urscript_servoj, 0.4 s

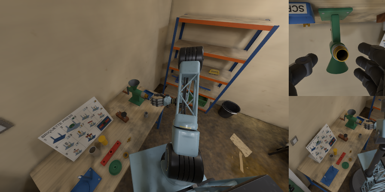R joints 23 51 -14 123 -84 -89 -75, 644 -86 965, 61 77 -20, -76 63 12, 78, tips 0 -52 176, 30 50 178, 0 50 178, -30 50 178. Torso joints 542. Camera 18 183 1694, 67 -17 -72, -25 -97 0
servoj([0.4068, 0.8887, -0.2443, 2.1423, -1.4694, -1.5463, -1.3072])
rq_move(124)
set_thumb([0.000, -0.052, 0.176])
set_index([0.030, 0.050, 0.178])
set_middle([0.000, 0.050, 0.178])
set_ring([-0.030, 0.050, 0.178])
set_torso([0.542])

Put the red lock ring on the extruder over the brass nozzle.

servoj([0.3213, 0.8176, -0.3774, 2.0638, -1.6344, -1.3522, -1.2013])
rq_move(121)
set_index([0.030, 0.051, 0.178])
set_middle([0.000, 0.051, 0.178])
set_ring([-0.030, 0.051, 0.178])
